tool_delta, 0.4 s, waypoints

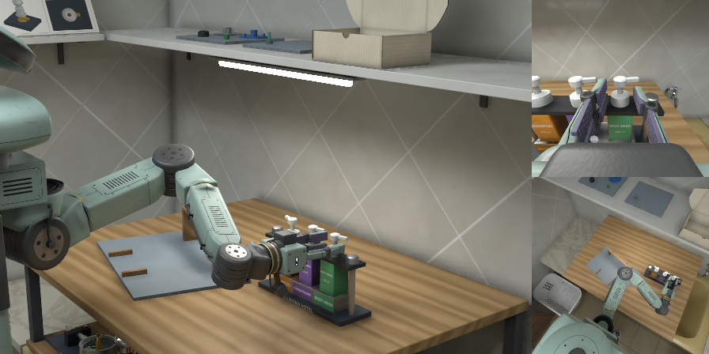R 129 551 1593, 79 5 61, 61 0 -79, 42. Base. Camera 704, 0 24 97, 100 0 0

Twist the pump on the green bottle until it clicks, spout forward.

R530503472490489510491 B500500500
